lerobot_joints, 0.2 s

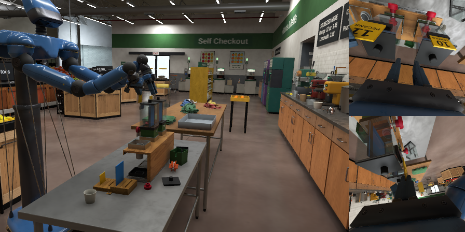R joints -9 62 58 50 -105 -60, 698 45 482, -3 74 -67, -100 0 5, 2. L joints -6 61 71 -2 -110 5, 757 152 478, 38 0 -92, 1 100 0, 34. Torso joints 702. Base. Camera 1324 -1489 634, -25 95 -18, 97 26 3
{"right_j1.pos": -8.7, "right_j2.pos": 61.8, "right_j3.pos": 57.8, "right_j4.pos": 49.9, "right_j5.pos": -105.0, "right_j6.pos": -59.9, "right_grip.pos": 3, "left_j1.pos": -6.1, "left_j2.pos": 60.5, "left_j3.pos": 71.4, "left_j4.pos": -2.3, "left_j5.pos": -109.6, "left_j6.pos": 4.5, "left_grip.pos": 36, "t1.pos": 702.2, "forward.pos": 0.0, "left.pos": 0.0, "turn_left.pos": 0.0}

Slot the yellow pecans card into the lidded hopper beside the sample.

{"right_j1.pos": -8.8, "right_j2.pos": 61.9, "right_j3.pos": 57.4, "right_j4.pos": 49.8, "right_j5.pos": -104.7, "right_j6.pos": -60.1, "right_grip.pos": 0, "left_j1.pos": -6.1, "left_j2.pos": 60.5, "left_j3.pos": 71.4, "left_j4.pos": -2.3, "left_j5.pos": -109.5, "left_j6.pos": 4.5, "left_grip.pos": 36, "t1.pos": 702.2, "forward.pos": -0.1, "left.pos": 0.1, "turn_left.pos": 0.0}
